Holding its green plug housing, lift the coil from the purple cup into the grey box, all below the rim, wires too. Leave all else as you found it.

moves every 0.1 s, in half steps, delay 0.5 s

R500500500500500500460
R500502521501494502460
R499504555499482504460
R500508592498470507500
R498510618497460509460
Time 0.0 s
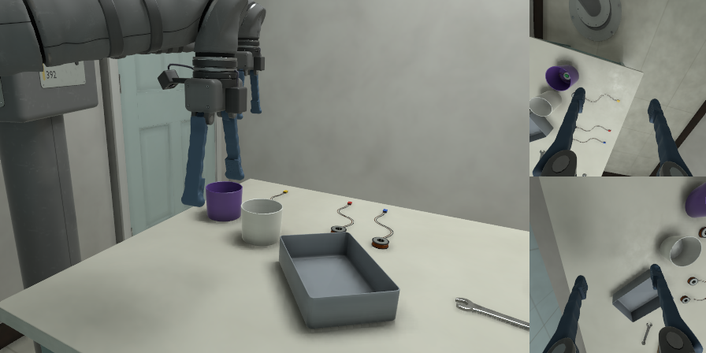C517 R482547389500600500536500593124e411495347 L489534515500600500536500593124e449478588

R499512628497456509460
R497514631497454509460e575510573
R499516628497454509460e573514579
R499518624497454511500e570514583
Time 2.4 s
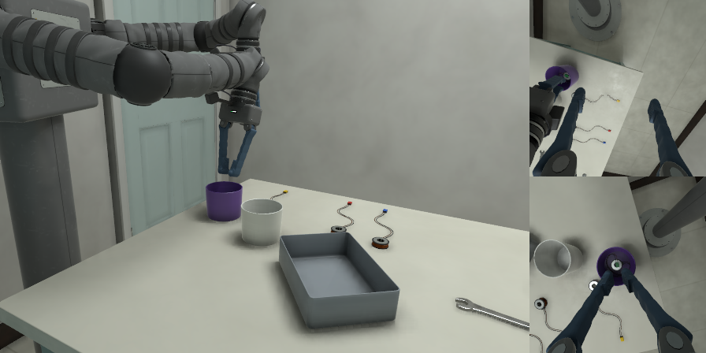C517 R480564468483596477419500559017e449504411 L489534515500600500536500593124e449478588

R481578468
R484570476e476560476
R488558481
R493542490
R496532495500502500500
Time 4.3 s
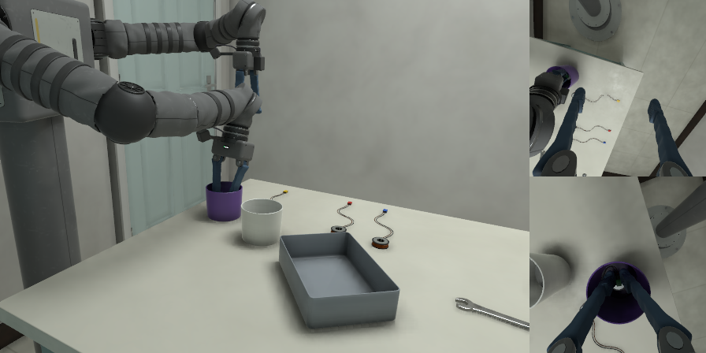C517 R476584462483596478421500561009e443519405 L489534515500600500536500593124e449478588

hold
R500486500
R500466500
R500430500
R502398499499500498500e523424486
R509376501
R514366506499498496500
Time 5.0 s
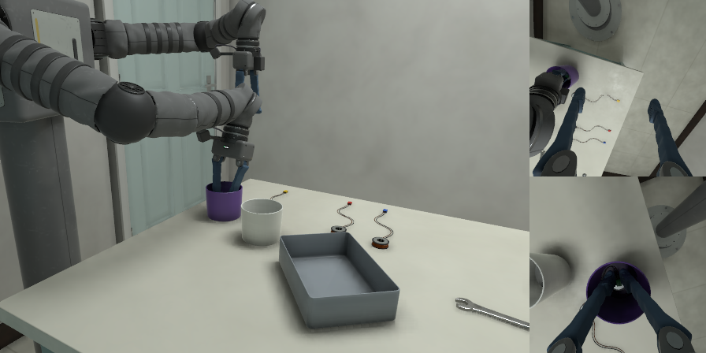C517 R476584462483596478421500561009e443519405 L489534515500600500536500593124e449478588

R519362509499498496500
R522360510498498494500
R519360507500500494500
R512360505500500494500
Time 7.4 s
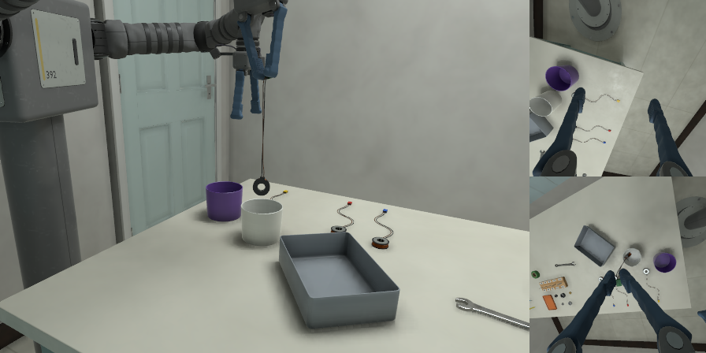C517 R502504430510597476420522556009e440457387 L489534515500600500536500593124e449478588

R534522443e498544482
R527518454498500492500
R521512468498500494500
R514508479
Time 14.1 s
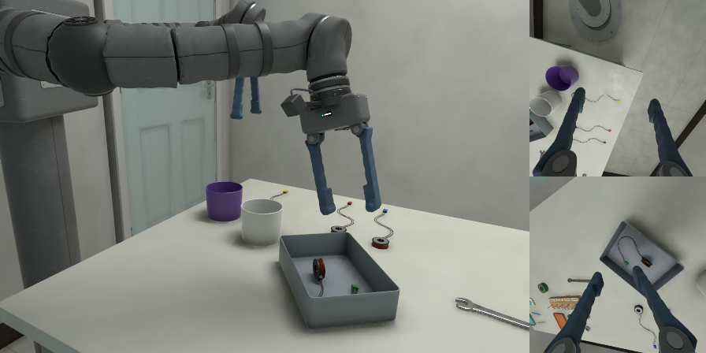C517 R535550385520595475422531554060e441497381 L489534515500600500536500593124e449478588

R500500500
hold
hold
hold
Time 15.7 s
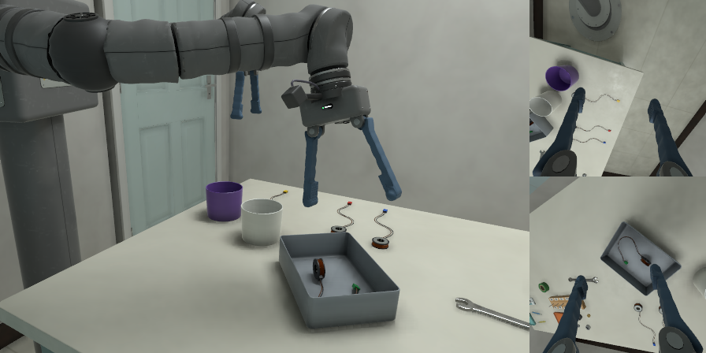C517 R535549385520595475422531554124e441496382 L489534515500600500536500593124e449478588

hold
hold
hold
hold
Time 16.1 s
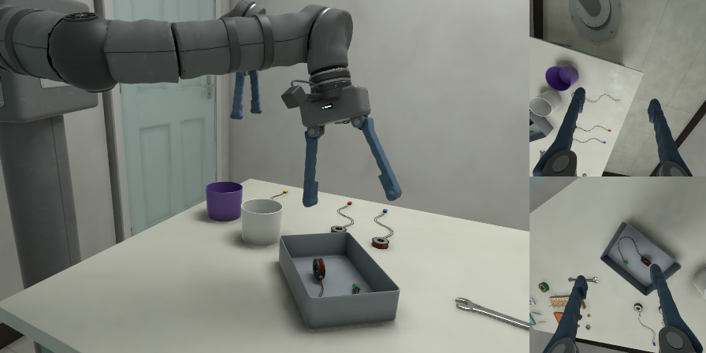C517 R535549385520595475422531554124e441496382 L489534515500600500536500593124e449478588

hold
hold
hold
hold
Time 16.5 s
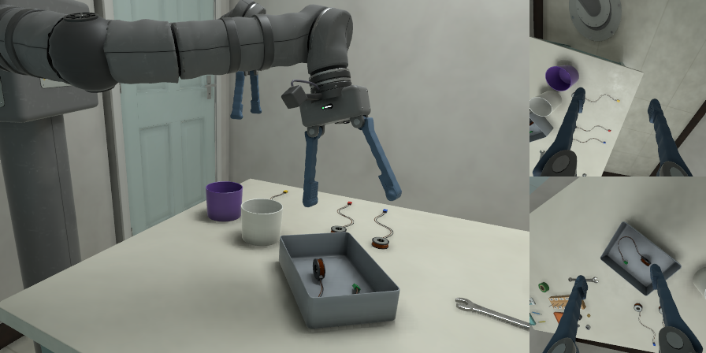C517 R535549385520595475422531554124e441496382 L489534515500600500536500593124e449478588

hold
hold
hold
hold
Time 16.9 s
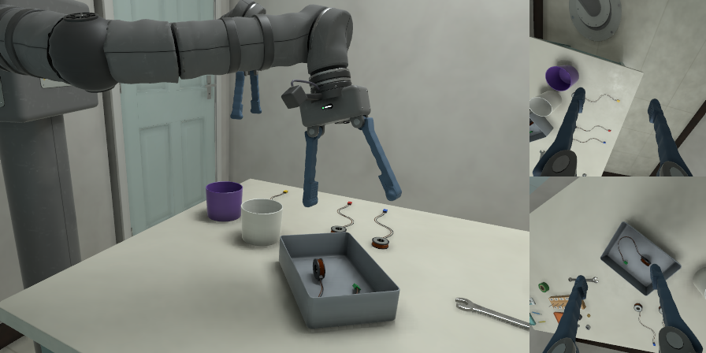C517 R535549385520595475422531554124e441496382 L489534515500600500536500593124e449478588

hold
hold
hold
hold
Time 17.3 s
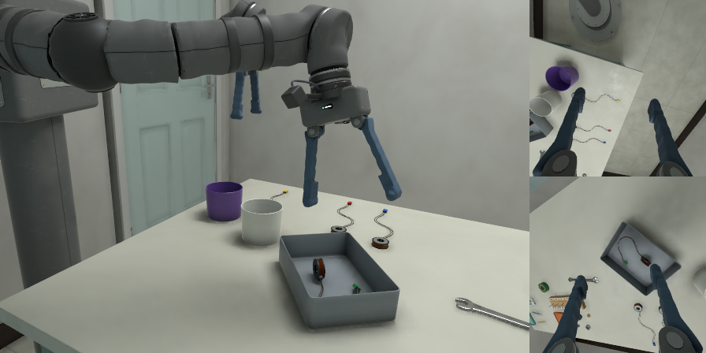C517 R535549385520595475422531554124e441496382 L489534515500600500536500593124e449478588

done
